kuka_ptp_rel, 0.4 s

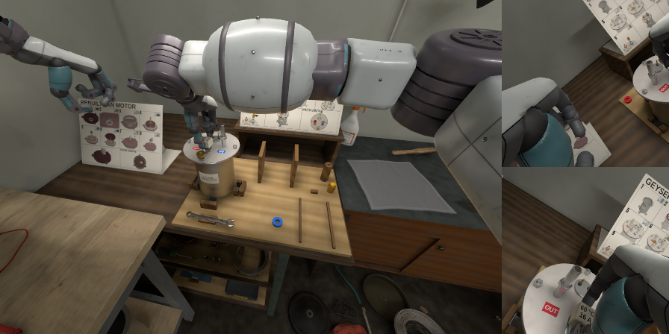R joints 129 4 -91 95 63 -92 96, 697 247 269, 0 1 -100, 100 -9 0, 15, tips 24 34 153, 23 84 155, 9 56 79. L joints 141 88 -90 110 91 -74 12, 631 510 372, 0 0 -100, -98 20 0, 11, tips 24 -36 134, 26 -80 136, 9 -54 93. Torso joints 414. Base. Head 11 40. Camera 228 16 575, 76 14 -64, 19 -98 0

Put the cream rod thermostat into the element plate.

R: GRIP(19.4)
R: SET_thumb({thumb_x -1.6, thumb_y -3.8, thumb_z 0.1})
R: SET_index({index_x -0.1, index_y 3.2, index_z 0.1})
R: SET_middle({middle_x 0.0, middle_y -0.2, middle_z 5.4})
L: GRIP(10.9)
